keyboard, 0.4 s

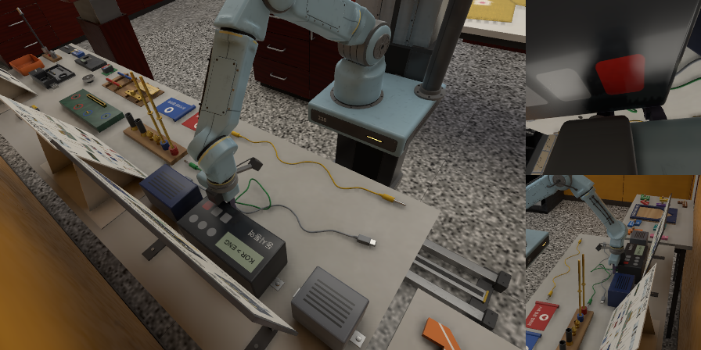R -145 592 445, 0 100 0, -77 0 64, 28. Base. Camera 1402, -8 74 67, 99 11 0

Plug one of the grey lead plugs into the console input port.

> d6 r26 w7 e1
